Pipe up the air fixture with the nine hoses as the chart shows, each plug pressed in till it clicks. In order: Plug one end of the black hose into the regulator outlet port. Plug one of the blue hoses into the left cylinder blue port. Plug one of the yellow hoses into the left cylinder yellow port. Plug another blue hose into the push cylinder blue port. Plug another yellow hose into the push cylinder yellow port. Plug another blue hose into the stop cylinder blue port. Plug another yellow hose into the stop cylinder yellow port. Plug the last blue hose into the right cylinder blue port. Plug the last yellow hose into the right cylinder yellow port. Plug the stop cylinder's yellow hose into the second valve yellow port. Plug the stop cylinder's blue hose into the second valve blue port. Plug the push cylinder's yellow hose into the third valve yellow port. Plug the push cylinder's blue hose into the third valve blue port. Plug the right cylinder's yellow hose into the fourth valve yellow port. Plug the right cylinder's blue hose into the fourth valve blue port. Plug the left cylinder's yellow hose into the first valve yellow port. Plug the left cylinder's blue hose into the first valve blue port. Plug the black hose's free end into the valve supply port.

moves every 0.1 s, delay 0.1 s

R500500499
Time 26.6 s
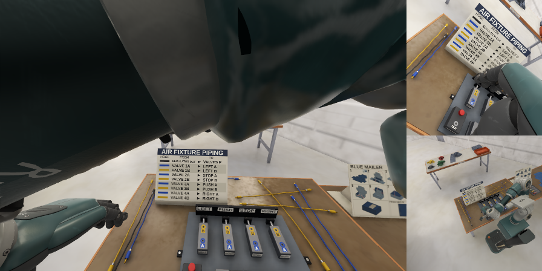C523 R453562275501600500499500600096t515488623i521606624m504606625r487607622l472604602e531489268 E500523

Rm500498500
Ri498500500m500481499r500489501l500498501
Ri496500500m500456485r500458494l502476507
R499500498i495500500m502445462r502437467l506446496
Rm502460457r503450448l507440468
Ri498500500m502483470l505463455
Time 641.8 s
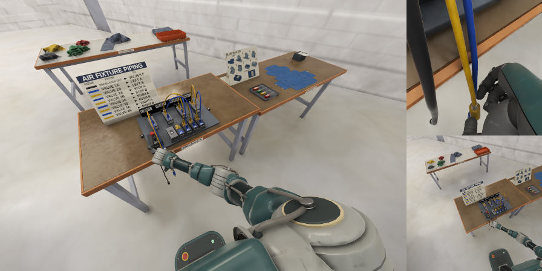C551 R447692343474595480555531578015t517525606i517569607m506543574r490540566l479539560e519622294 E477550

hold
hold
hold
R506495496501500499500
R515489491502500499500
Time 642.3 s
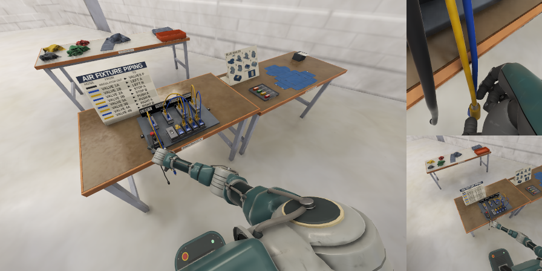C551 R447692343474595480555531578015t517526607i517569607m506543574r490540566l479539560e519622294 E477550

R521485488503501499500
R522485488504501499500
R514490492e518502500
R505497496
hold
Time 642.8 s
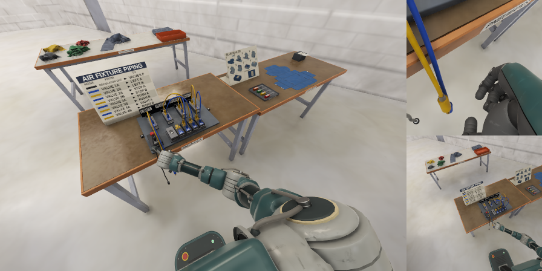C551 R456686339475596486556526578015t517526607i517569607m506543574r490540566l479539560e531625292 E477550

hold
hold
R490507504497499500500
R482515509494499500500
R479515509495499500500
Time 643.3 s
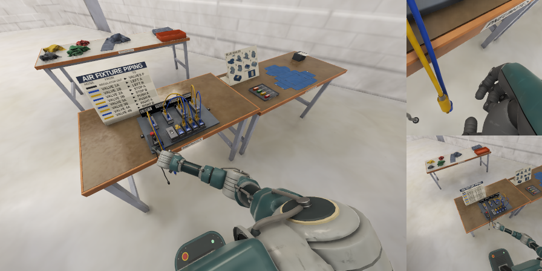C551 R455687339476596483556528578015t517526607i517569607m506543574r490540566l479539560e529624293 E477550

R484511506
R492504502500500501500
R498500500
hold
hold
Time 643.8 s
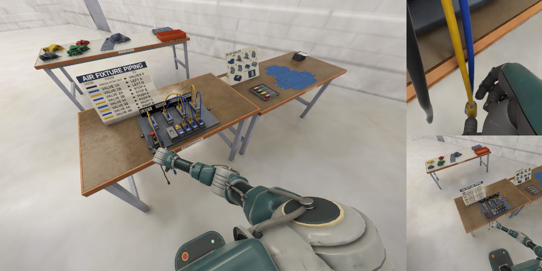C551 R449692342475594479555532577015t517526607i517569607m506543574r490540566l479539560e520622294 E477550

R496498501t500501500i500498501
R493496502t501503500i501495501
R494496501
Rt501503500i501494500
Rt500503500i500494500
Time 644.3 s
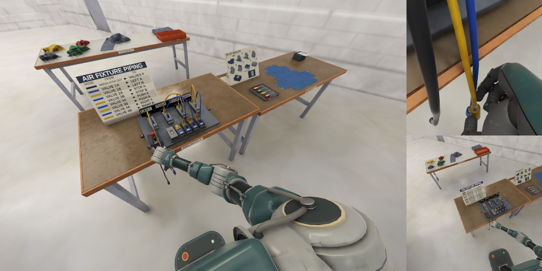C551 R447691343475595479555532577011t518528607i518565608m506543574r490540566l479539560e518621294 E477550

Ri500494500
Rt500503500i501494500
Rt500503500i501494500
Rt500504498i501494497
Rt502515492i503485490m500500497r500500497l500500498
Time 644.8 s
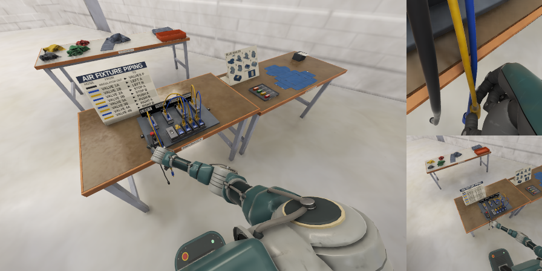C551 R447691343475595479555532577004t518531607i519557609m506543574r490540566l479539560e518621294 E477550

Rt503525485i505477482
Rt503526483i506476480m500500497r500500497l501500497
Ri506475480m500500497r500500497
Rt504524485m500500497l501501497
Rt504520489i505479485m500500497r500500497
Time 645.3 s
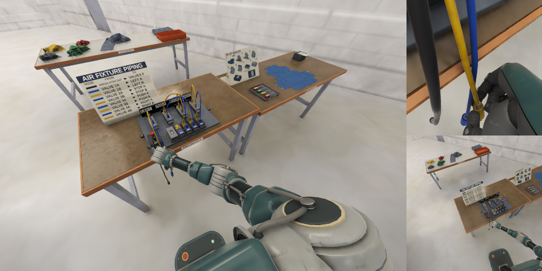C551 R447691343475595479555532577000t517535605i519555608m507543570r490540562l479539557e518621294 E477550

Rt503517491i504481488m500500497l502497501
hold
Ri504481487
hold
hold
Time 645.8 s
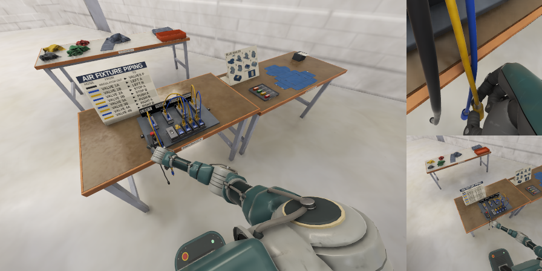C551 R447691343475595479555532577000t517535606i519556609m507544566r490540560l480537557e518621294 E477550

hold
hold
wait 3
R504479493
R509458487502502500500
R514450489505505501500e525502503
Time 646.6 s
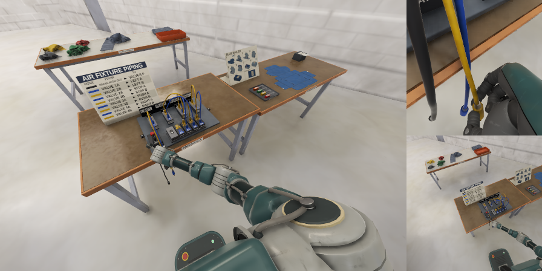C551 R448685341475595479555531577000t517535606i519556609m507543566r490540560l480536557e520622294 E477550

R514451496508507501500e521500505
R513456503511510502500e516499504
R512460507513512502500
R512463509514512503500
R513464511514512503500
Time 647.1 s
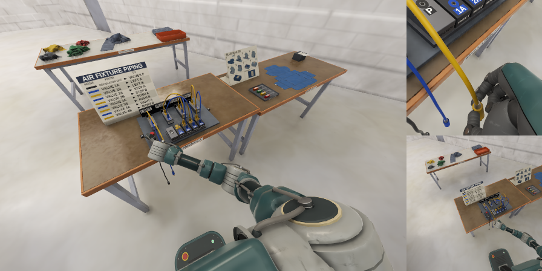C551 R455662343470595502567520572000t517535606i519556609m507543566r490540560l480536557e531623296 E477550

R512466514514512502500
R509468519514512502500
R506473529514512503500e497491512
R503478538513511503500
R501485545512510502500
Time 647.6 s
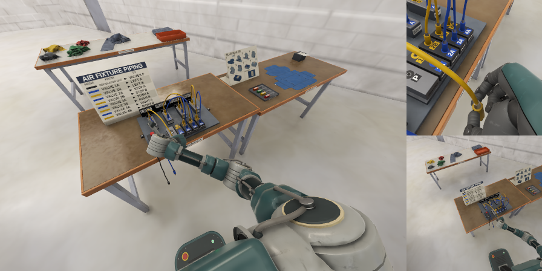C551 R460645356468589533581507559000t516535605i519556609m507543566r490540560l480536557e532621299 E477550

R499489548511509502500
R497491548510508502500e483485515
R497493548510508502500e481483515
R495501548509507502500e477482513
R492510545507506502500e471481510
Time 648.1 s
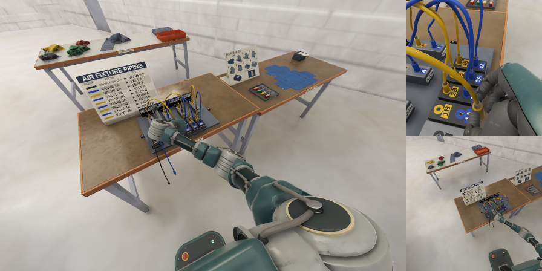C551 R459640383472580554589501546000t516535605i519556609m507543566r490540560l480536557e524613306 E477550

R489521539504504501500e466481507
R488528532e463479505
R491521519
hold
hold
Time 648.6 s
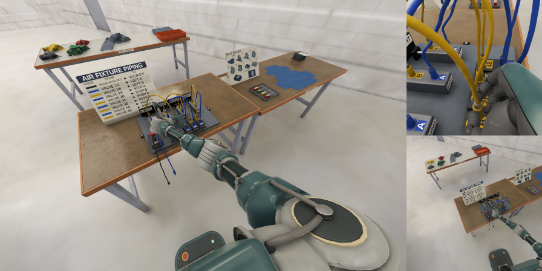C551 R455650401474577559591499541000t516535605i519556609m507543566r490540560l480536557e508603309 E477550

hold
hold
hold
hold
R499499498
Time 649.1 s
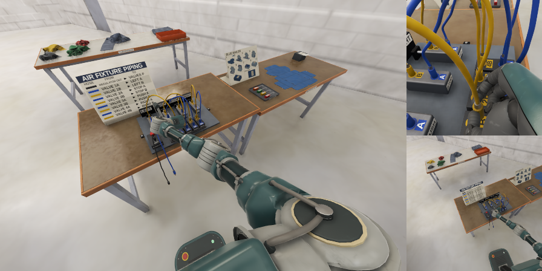C551 R454650401474576559591500541000t516535605i519556609m507543566r490540560l480536557e508603309 E477550

hold
hold
R496506504502500500500
R494512509503500500500
R495508506
R498501501
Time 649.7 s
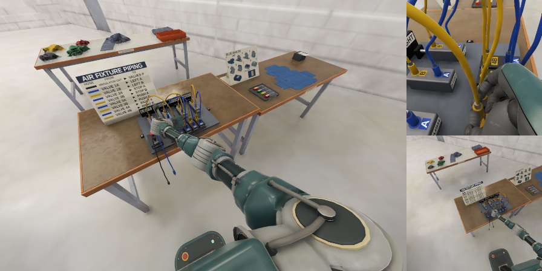C551 R453653404473575561591499542000t516535605i519556609m507543566r490540560l480536557e503600309 E477550

hold
hold
R501499498
hold
R501499498
R502499498
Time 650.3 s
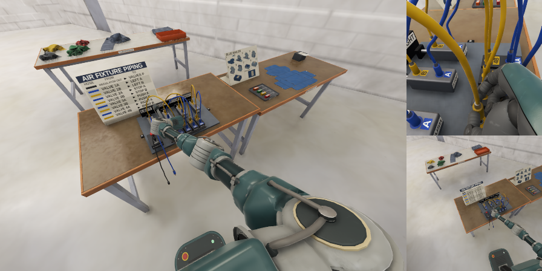C551 R453653404473575561591499542000t516535605i519556609m507543566r490540560l480536557e501599309 E477550

hold
hold
hold
hold
R499503498
R499506498
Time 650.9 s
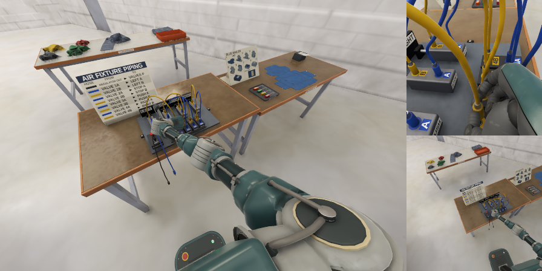C551 R453653404473575561591499542000t516535605i519556609m507543566r490540560l480536557e502600309 E477550

R499507498
R500505497
R501505497
R501506498
hold
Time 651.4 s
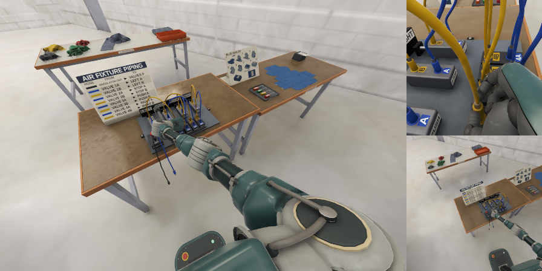C551 R453656404473575561591499542000t517535605i519556609m507543566r490540560l480536557e499599308 E477550

R502504497
hold
R501503497
R501504497
R501505497
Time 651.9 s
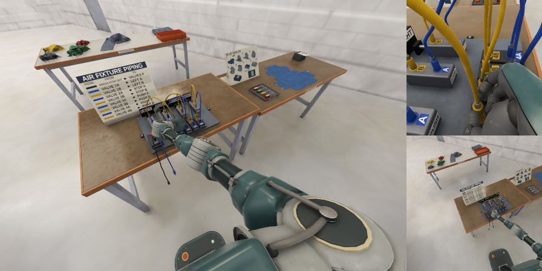C551 R452657404473575561591499542000t517535605i519556609m507543566r490540560l480536557e498598308 E477550

hold
hold
hold
R501506497
R501509496500500499500
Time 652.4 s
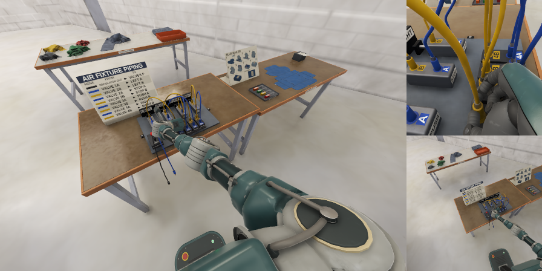C551 R452658405473575561591498542000t517535605i519556608m507543566r490540560l480536557e497598308 E477550

R502511496
R502513495
R502515495
R503515494
hold
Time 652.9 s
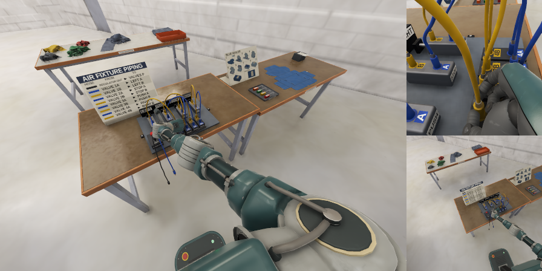C551 R452660405474574561591497542000t519537604i519553607m507543566r490540560l480536557e492594307 E477550

Rl499499501
Rl498499502
Rl498499503
Rl499500503
R503507494t500507497i501491495l500500501e493497497
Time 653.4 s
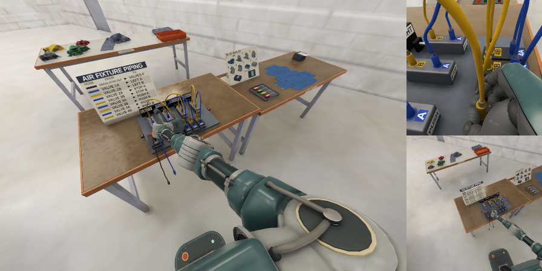C551 R452660405474575561591497542000t519538604i520552607m507544566r490540560l478535558e492594307 E477550

R502503496t500499500i500499500l500500499e493495498
R502500497i500501500
Rt500498500i499502500
R501500496t500498500i500502499
R502499496t500497501i500503499
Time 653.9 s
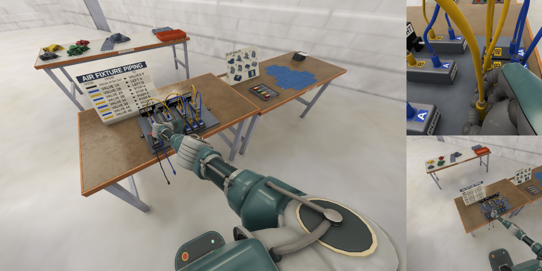C551 R452660405474575561591498542000t519536604i520554607m507544566r490540559l478535558e491593307 E477550

R503498493t499491502i499512500m500500502r500500502l500502500
R505496489t498490502i497515500m500500506r500501503l501502500
R508493484t498494501i496514500m500500506r500500504l502503501
R511487479i498504500m500500505r500500504l501502501
R512483476500499500500i500498500r500500502
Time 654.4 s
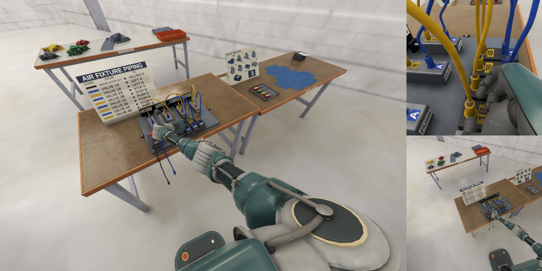C551 R455658400474575561591498542017t518525606i517571607m507543572r490540563l479538558e503603307 E477550

R514480474m500500502r500500502l500501501
R520476467500498500500i499500501
R526475460500497500500i499502501
R527478460500496500500
R524481462499495500500
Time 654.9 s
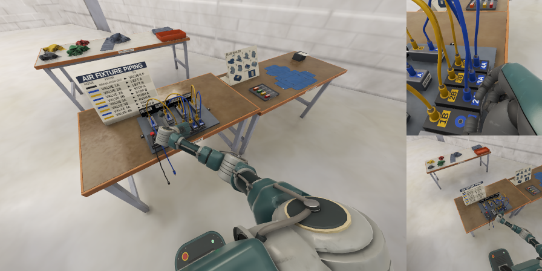C551 R465647383470575559589499546014t517526606i517568608m507543574r490540566l479539559e527616304 E477550

R523483462498494500500e540508490
R520486460496493499500e537505491
R513493458493491497500e529503491
R505501460490490496500e519503492
R497509465488489495500e510502494
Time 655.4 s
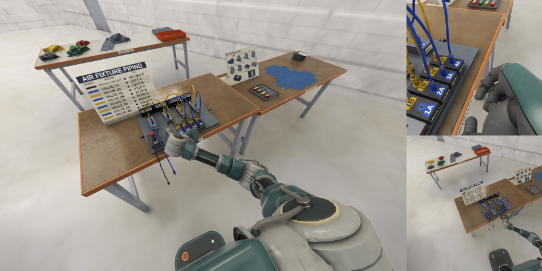C551 R475641361465581548582501558014t517526606i517568608m507543574r490540566l479539559e547620298 E477550

R492513468487488495500e505502496
R491514470487488495500
R492514470487489495500
R492514469487489495500
R492518470488489495500
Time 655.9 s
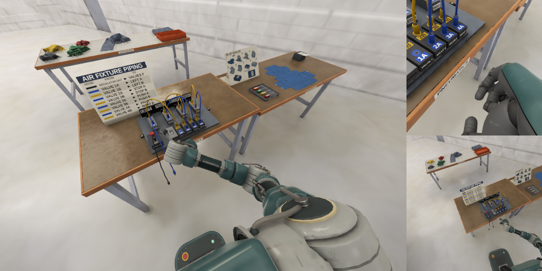C551 R472648344466592520568510572014t517526606i517568608m507543574r490540566l479539559e550622295 E477550

R493528473489490495500
R495538477491492496500e503505492
R498545485495495498500e506506490
R501548492e506507488
R502550495e503507487
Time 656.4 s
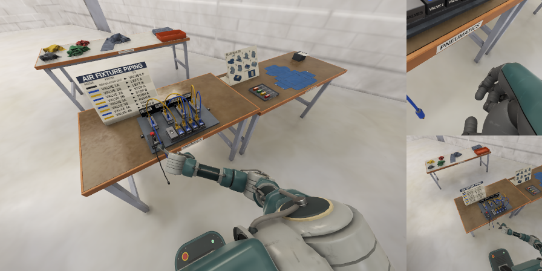C551 R470667332471596501558517580015t517526606i517568608m507543574r490540566l479539559e550625291 E477550

R501550496e500506488
R500550499
R498549503
R495548507
R494541509
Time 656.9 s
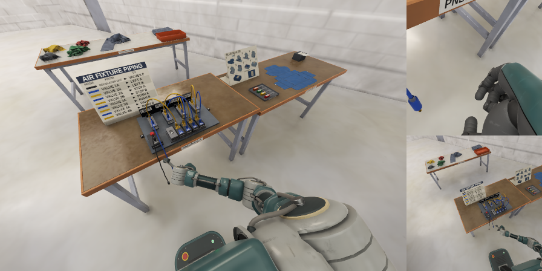C551 R470695332471596501558517580015t517526606i517568608m507543574r490540566l479539559e548628285 E477550

R496522506e489500502
hold
R501499500
hold
R494501501
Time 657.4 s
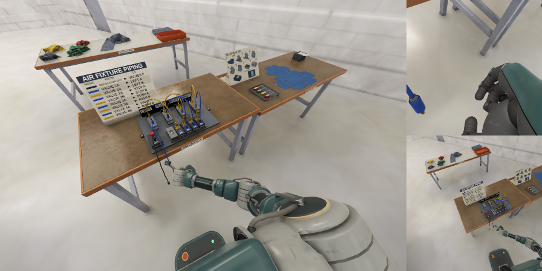C551 R469703335470595501558517580015t517526606i517568608m507543574r490540566l479539559e543629285 E477550

R477505506500500502500
R463508511501499503500
R462509513501500503500
R471507512
R486503506
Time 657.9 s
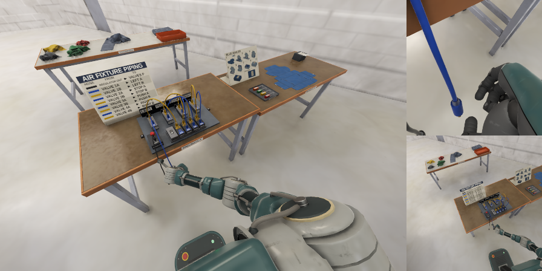C551 R455707340467594501557519580015t517526606i517568608m507543574r490540566l479539559e530628286 E477550

R497500501
hold
R500500499
hold
hold
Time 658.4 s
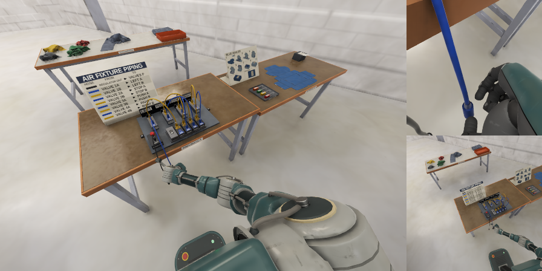C551 R453708341467594502557519580015t517526606i517568608m507543574r490540566l479539559e525628286 E477550

hold
hold
hold
R499500500
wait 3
R497502500t500504500i500496500
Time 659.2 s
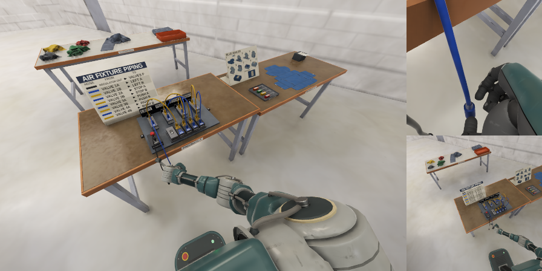C551 R452708341467594502557519580015t517526606i517568608m507543574r490540566l479539559e525627286 E477550

R495504501t500505500i500495500
R496503501i500495500
R498501500i500495500
Rt500502500i500495500
Rt500502500i500495500
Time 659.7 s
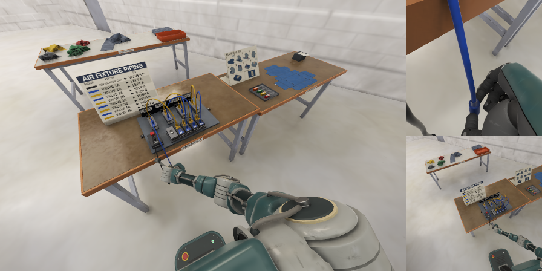C551 R451709342467594502557519580006t517531606i518561608m507543574r490540566l479539559e522627287 E477550

Rt501503500i501495500
Rt501503498i501496497
Rt502513493i503487491m500500497r500500498l500501498
Rt502521487i504480485r500500497l501500497
Rt502523486i505478484m500500497r500500497l501500497
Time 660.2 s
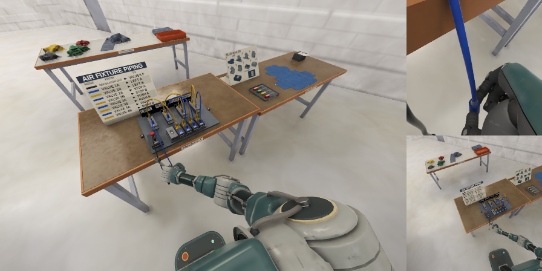C551 R451709342467594502557519580003t518533606i518558608m507543573r490540564l479539558e522627287 E477550

Rt502524485i505476483m500500497r500500497l501500497
Rt503524485i505476482m500500497r500500497
Rt503524484m500500497r500500497l500500498
Rm500500497l502498501
hold
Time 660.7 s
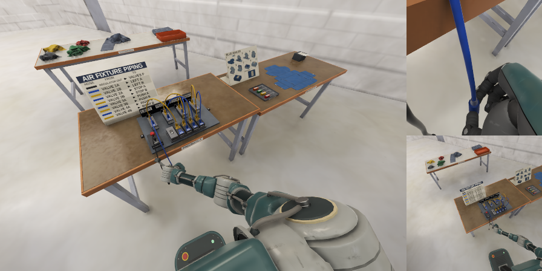C551 R451709342467594502557519580002t518534606i519558609m507543568r491540560l479539554e522627287 E477550

hold
Ri505475480
hold
hold
hold
hold
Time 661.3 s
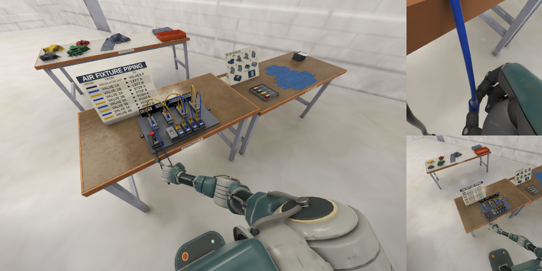C551 R451709342467594502557519580002t518534606i519558609m507543566r491540560l480537556e522627287 E477550

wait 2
R500478498
R501457496e523500508
R503448495e524498510
R503448496501500500500e519497508
R504448499502501500500e514496507
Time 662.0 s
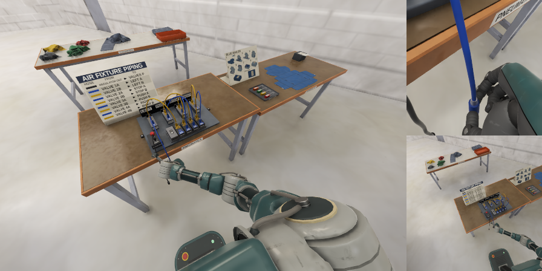C551 R452692341466594502557519580002t518534606i519558609m507543566r491540560l480537556e529627289 E477550

R506449501503503500500e512496508
R509450505505506501500e511495508
R511451509507507502500e509495508
R512451511508508502500e508494509
R513452512509509502500
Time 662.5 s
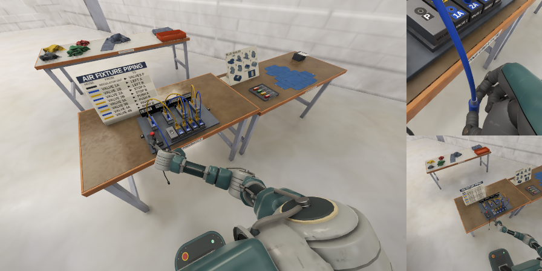C551 R457665344465593514564513576002t518534606i519558609m507543566r491540560l480537556e536625293 E477550

R513455517509509501500
R512460522509509501500
R511467532508508502500
R511476539508508502500e500487517
R510483544508508502500
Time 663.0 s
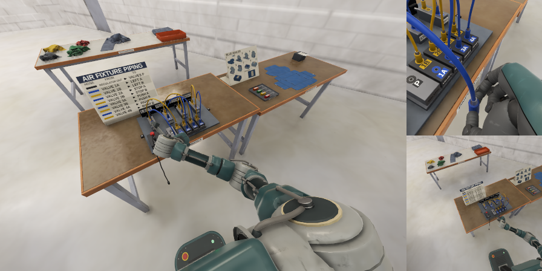C551 R464644358465588533575505566002t518534606i519558609m507543566r491540560l480537556e538621298 E477550

R507489546507507501500
R502498546506505501500
R497508544505504501500
R490521539503503501500e478490510
R486528531e474490508
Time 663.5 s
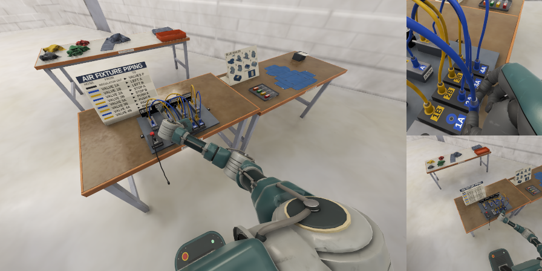C551 R465643384468583546582500558002t518534606i519559609m507543566r491540560l480537556e533615305 E477550

R490519517
R496507503
R499500497
hold
hold
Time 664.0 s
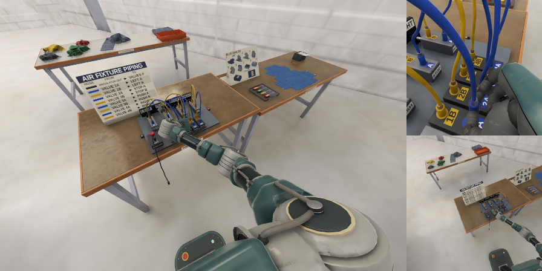C551 R462650390468582547582500557002t518534606i519559609m507543566r491540560l480537556e526612307 E477550

R495511501501500499500
R493519503501500498500
R495514502501500498500
R498504500
hold
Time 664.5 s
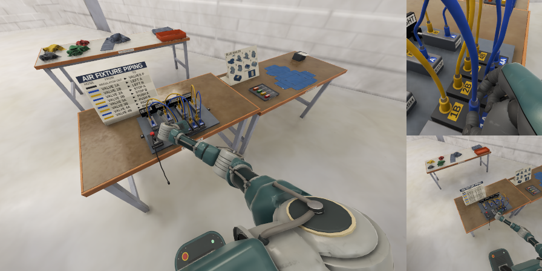C551 R460655392469582548582497557002t518534606i519559609m507543566r491540560l480537556e523612306 E477550

hold
hold
R499500499
R500503499499500500500
R500507499
R500508499
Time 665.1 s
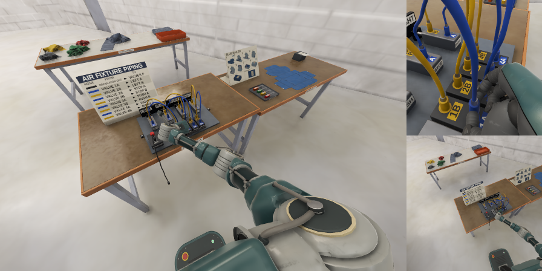C551 R460656392469583547582498557002t518534606i519559609m507543566r491540560l480537556e522612306 E477550

R500506499
R500505498
R500505499
R500505498
hold
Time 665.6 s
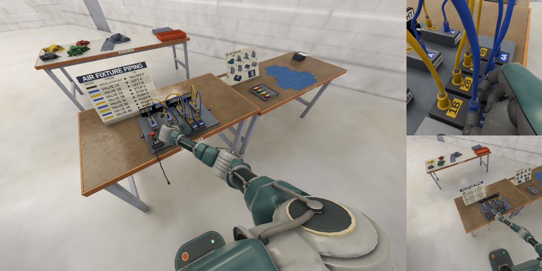C551 R460658392469582547582498557002t518534606i519559609m507543566r491540560l480537556e521613306 E477550

R501505498
R501505498
R500504498
R501504498
R501505498
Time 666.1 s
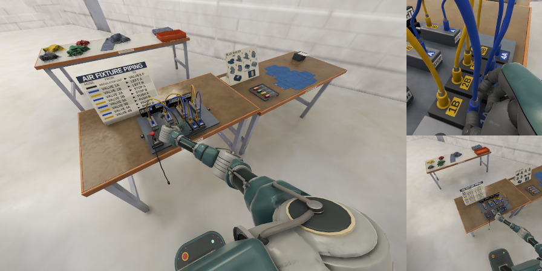C551 R460659392469582547582498557002t518534606i519559609m507543566r491540560l480537556e521613306 E477550

hold
hold
hold
R500506498499501499500
R500509498499501498500
R500512498499500498500
